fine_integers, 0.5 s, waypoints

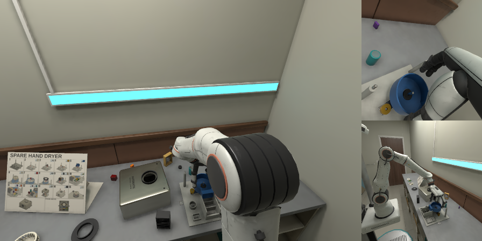R 559 -124 126, -13 -6 -99, 45 -89 0, 118, tips 22 -3 176, 33 136 178, 8 136 178, -14 57 93, -30 55 84. Base. Camera 30 134 776, 86 -21 -47, -24 -97 0
55890,-12394,12607,30160,7231,-2161,11783,2153,-322,17642,3311,13609,17831,849,13573,17776,-1385,5706,9346,-3028,5526,8435,0,0,0

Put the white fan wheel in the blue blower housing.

55546,-8126,18274,29977,8200,-2040,10645,2155,307,17643,3411,13209,17831,849,13073,17776,-1393,5704,9349,-2994,5518,8428,5,-15,-1
